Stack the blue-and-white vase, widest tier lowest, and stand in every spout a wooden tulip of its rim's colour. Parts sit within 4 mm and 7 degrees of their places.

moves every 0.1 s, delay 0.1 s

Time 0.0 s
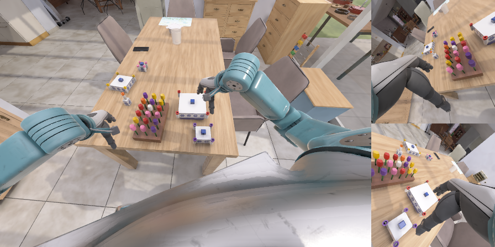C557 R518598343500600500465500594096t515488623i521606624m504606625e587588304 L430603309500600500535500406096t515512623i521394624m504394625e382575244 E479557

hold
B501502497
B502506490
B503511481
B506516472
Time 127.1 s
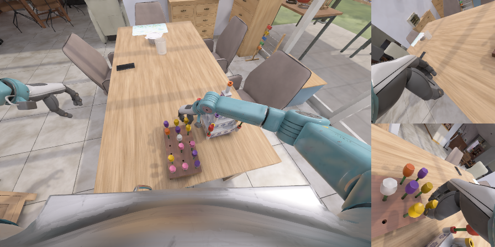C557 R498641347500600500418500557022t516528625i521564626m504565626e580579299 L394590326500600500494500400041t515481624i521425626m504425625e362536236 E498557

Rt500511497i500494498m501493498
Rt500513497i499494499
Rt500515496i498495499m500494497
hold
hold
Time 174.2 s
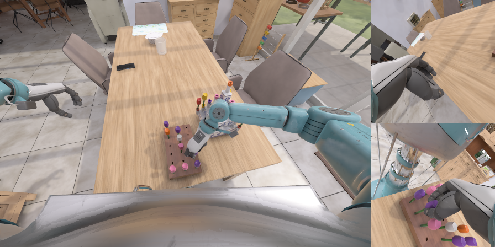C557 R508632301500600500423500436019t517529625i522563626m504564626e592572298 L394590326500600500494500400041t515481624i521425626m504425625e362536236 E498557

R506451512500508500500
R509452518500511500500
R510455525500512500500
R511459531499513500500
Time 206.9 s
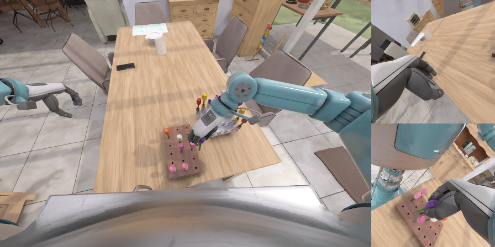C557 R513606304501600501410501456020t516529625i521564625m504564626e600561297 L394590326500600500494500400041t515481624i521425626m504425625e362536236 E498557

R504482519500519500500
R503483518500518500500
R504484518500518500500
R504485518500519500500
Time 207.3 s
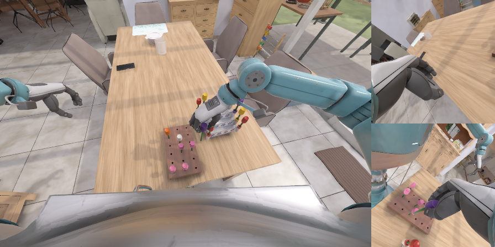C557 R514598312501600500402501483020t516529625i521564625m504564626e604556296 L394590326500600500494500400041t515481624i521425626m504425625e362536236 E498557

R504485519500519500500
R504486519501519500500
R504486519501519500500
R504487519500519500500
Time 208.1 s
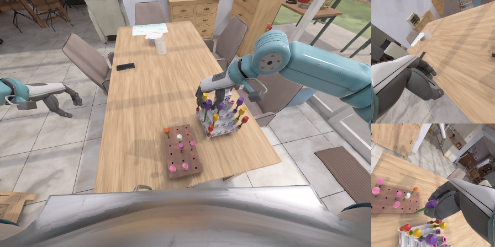C557 R518586329501600500408501538020t516529625i521564625m504564626e607550296 L394590326500600500494500400041t515481624i521425626m504425625e362536236 E498557

R505490522501519500500
R506491523500519500500
R506492523500519500500
R506493524500519500500
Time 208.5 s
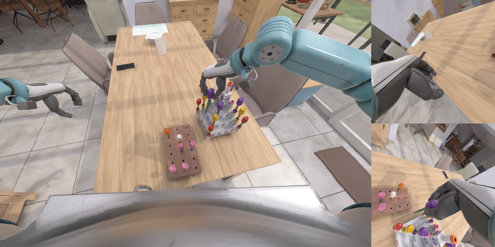C557 R520582339501600500422501563020t516529625i521564625m504564626e606546297 L394590326500600500494500400041t515481624i521425626m504425625e362536236 E498557

R507494526500518500500
R508495528501518500500
R508498529501519499500
R508501530500519499500
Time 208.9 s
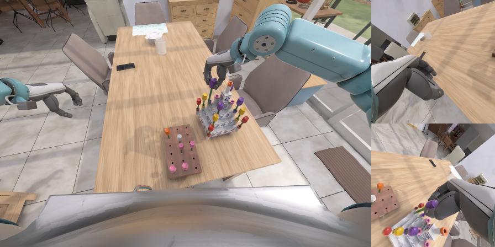C557 R523580350500600500443500582020t516529625i521564625m504564626e603545300 L394590326500600500494500400041t515481624i521425626m504425625e362536236 E498557

R509505530500518500500
R509510529501516500500
R507516523501514500500e492503505
R505520516500511500500
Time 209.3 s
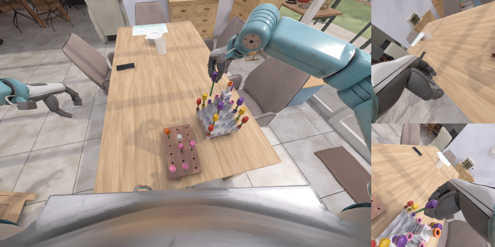C557 R527583363501600499466501594020t516529625i521564625m504564626e598546303 L394590326500600500494500400041t515481624i521425626m504425625e362536236 E498557

R503518509500506500500
R501514503
R500508500501501500500
hold
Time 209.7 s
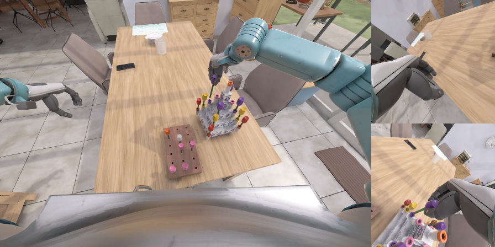C557 R528589366500600499474501596020t516529625i521564625m504564626e596548304 L394590326500600500494500400041t515481624i521425626m504425625e362536236 E498557

R500501500
hold
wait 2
R500504499500500499500
R501508499500500498500
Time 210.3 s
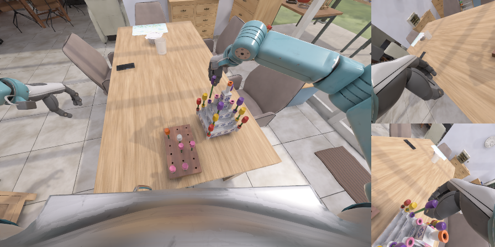C557 R528590366500600500474500597020t516529625i521564625m504564626e596548303 L394590326500600500494500400041t515481624i521425626m504425625e362536236 E498557

R500512500
R500514500
R500519500
R500523500
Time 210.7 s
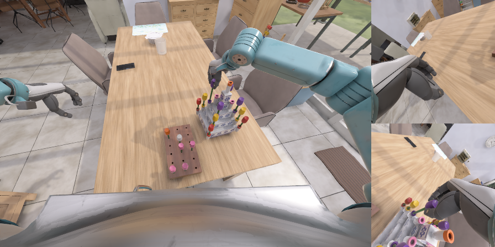C557 R528595366502600500474501597020t516529625i521564625m504564626e596550303 L394590326500600500494500400041t515481624i521425626m504425625e362536236 E498557

R500522500
R500519500
R500513500501500500500
R500507500
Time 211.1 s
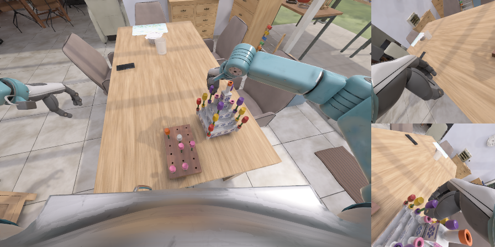C557 R528604366502600500474501597020t516529625i521564625m504564626e595555302 L394590326500600500494500400041t515481624i521425626m504425625e362536236 E498557

R501502500
hold
R500500500
hold
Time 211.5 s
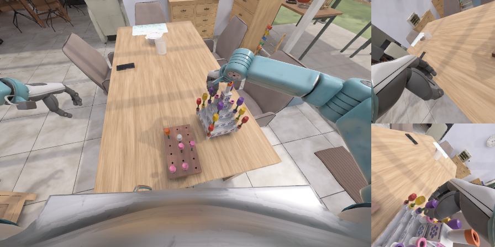C557 R528606366502600501474500597020t516529625i521564625m504564626e596556302 L394590326500600500494500400041t515481624i521425626m504425625e362536236 E498557

Rt499501500i500499500m501500500
Ri500499500m501500500
R500499500t500499500i500501500m500501500
R500494500i500501500
R500488500t500499500i500502500m499502500
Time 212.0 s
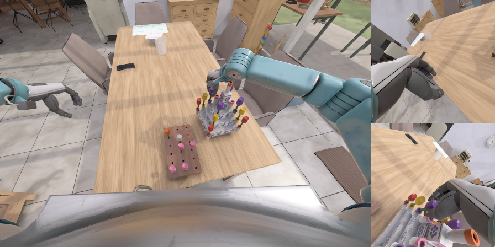C557 R528605366502600500474500597023t515527625i521565626m504565626e596556302 L394590326500600500494500400041t515481624i521425626m504425625e362536236 E498557

R500483500t500498500i500502500m500502500
R500482499t500494500i500505500m500506500e501488502
R500485497500499500500t500493499i500507499m500508499
R499488494500498500500t500495499m500506499
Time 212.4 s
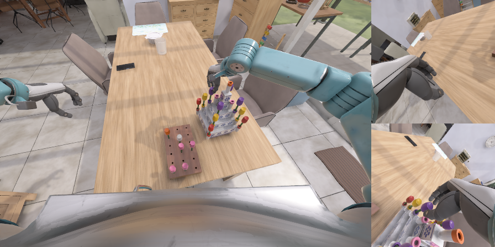C557 R528598366502600501474500597030t515523625i521569626m504569626e596553303 L394590326500600500494500400041t515481624i521425626m504425625e362536236 E498557

R497490484499496500500i500503500
R495491474499494500500
R492498464500491500500
R488507457500488500500
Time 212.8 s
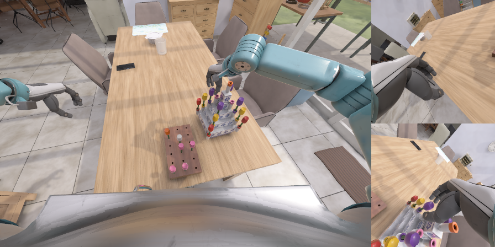C557 R527594357502600501467500594038t515520624i521573625m504573625e599551301 L394590326500600500494500400041t515481624i521425626m504425625e362536236 E498557

R485517456499486501500
R483525457499484501500e507511492
R481530458499482500500
R481532461499481500500
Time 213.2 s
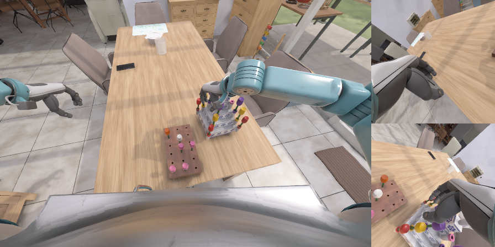C557 R520602338501600501447500585038t515520624i521573625m504573625e603554297 L394590326500600500494500400041t515481624i521425626m504425625e362536236 E498557

R480534462499482501500
R480535464499483501500
R480534466499484500500
R481532470500487500500
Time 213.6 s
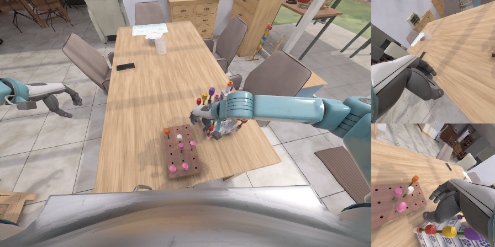C557 R511617322501600500427501568038t515520624i521573625m504573625e602563295 L394590326500600500494500400041t515481624i521425626m504425625e362536236 E498557

R485529476500491501500
R489525482500494501500e493513498
R495519490500496500500
R498513496
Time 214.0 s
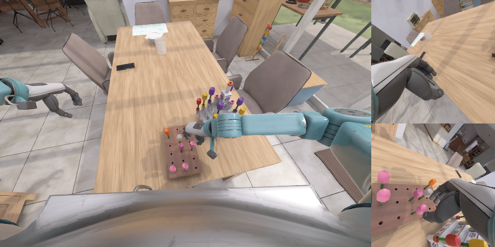C557 R506629313500600500418500558038t515520624i521573625m504573625e598570294 L394590326500600500494500400041t515481624i521425626m504425625e362536236 E498557

R499507499
R500503500
hold
hold
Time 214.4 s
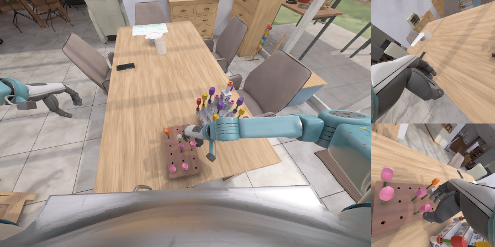C557 R505632312500600500418500557038t515520624i521573625m504573625e597572294 L394590326500600500494500400041t515481624i521425626m504425625e362536236 E498557

hold
R500506501
R500512501
R500516500
R500518501
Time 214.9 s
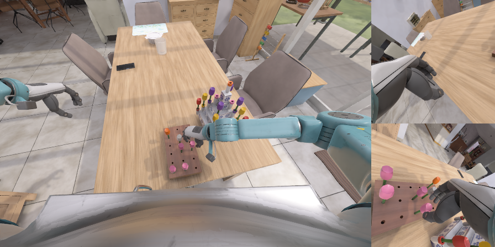C557 R505634312501600500418500557038t515520624i521573625m504573625e597573293 L394590326500600500494500400041t515481624i521425626m504425625e362536236 E498557

R500515500
R500510500
R500505500
hold
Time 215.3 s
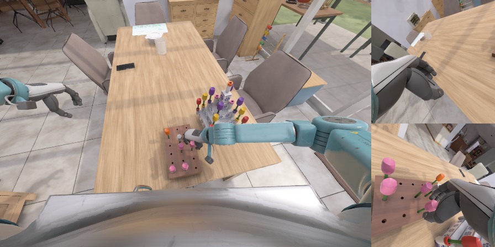C557 R505640313500600500418500557038t515520624i521573625m504573625e596576292 L394590326500600500494500400041t515481624i521425626m504425625e362536236 E498557

hold
hold
Rt501510500i500490500m500490500
hold
hold
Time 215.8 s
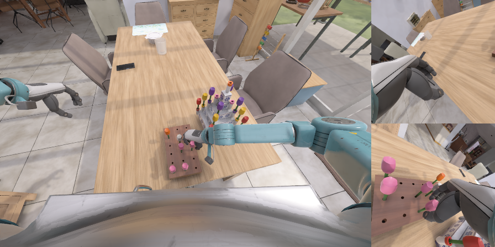C557 R505641312500600500418500557030t516524624i521569626m504569625e596576292 L394590326500600500494500400041t515481624i521425626m504425625e362536236 E498557

hold
Rt500505500i499497499m501497500
Rt500507500i499496499m501496500
Rt500510499i499495499m501495500
Rt500511498i499494498m501495499
Rt500513496i499493498m501494498
Rt500511496m500494496
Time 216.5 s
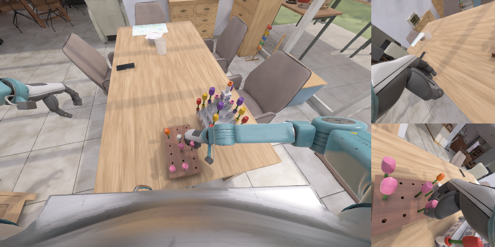C557 R505641313500600500418500557021t516528626i521564626m504564626e596576292 L394590326500600500494500400041t515481624i521425626m504425625e362536236 E498557

hold
hold
R500494500
R500487500
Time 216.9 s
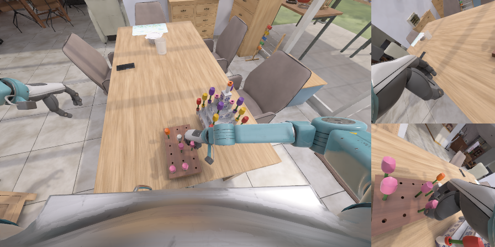C557 R505641312500600500418500557020t516528625i520564625m504563625e596576292 L394590326500600500494500400041t515481624i521425626m504425625e362536236 E498557

R500478500
R500471501
R501468505
R502467510499499500500e504477510
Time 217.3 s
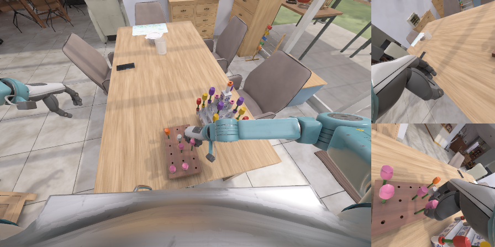C557 R505632313500600500418500557020t516528625i520564625m504563625e598573293 L394590326500600500494500400041t515481624i521425626m504425625e362536236 E498557

R504463517499498500500e505471511
R505459525500497500500e506468511
R507456530500497500500e505467510
R508456532500496500500
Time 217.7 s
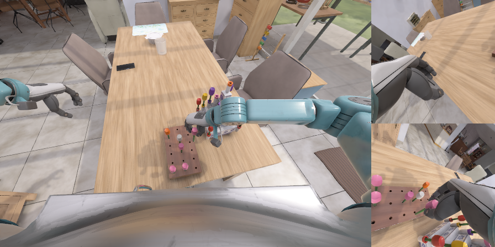C557 R507616320500600500416500555020t516528625i520564625m504563625e599561298 L394590326500600500494500400041t515481624i521425626m504425625e362536236 E498557

R509456533500496500500
R510457534500496500500
R511458534500496500500
R513459534500496500500
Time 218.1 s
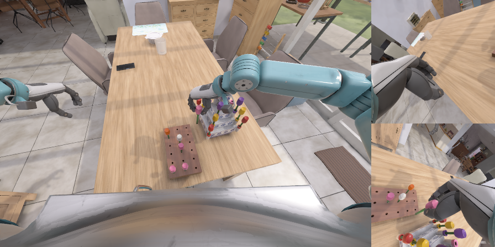C557 R511597334500600500413500550020t516528625i520564625m504563625e601549300 L394590326500600500494500400041t515481624i521425626m504425625e362536236 E498557

R516460534500496500500
R520462534500496499500
R525465533500496499500
R531469532500496500500
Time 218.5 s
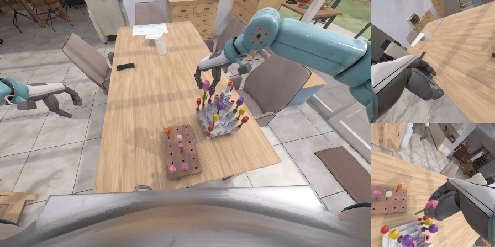C557 R518580349501600500411501545020t516528625i520564625m504563625e600541302 L394590326500600500494500400041t515481624i521425626m504425625e362536236 E498557

R538478529500497500500
R543487525500498499500e506492496
R544498519
R540505514501499500500
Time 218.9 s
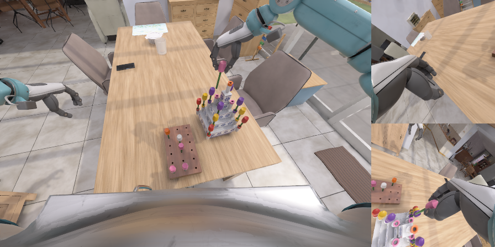C557 R533570361501600499408501540020t516528625i520564625m504563625e601537301 L394590326500600500494500400041t515481624i521425626m504425625e362536236 E498557

R531512509
R521515505
R510515502500500499500
R504512501
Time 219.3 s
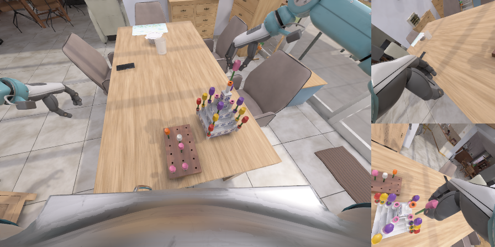C557 R547574366500600500408500539020t516528625i520564625m504563625e605539299 L394590326500600500494500400041t515481624i521425626m504425625e362536236 E498557

R501508500
R500504500
hold
hold
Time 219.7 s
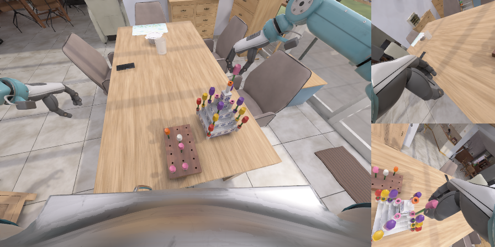C557 R548577366501600500408501539020t516528625i520564625m504563625e605541298 L394590326500600500494500400041t515481624i521425626m504425625e362536236 E498557

hold
hold
R499501501498500501500
R499503501497500501500
R499507501497500501500
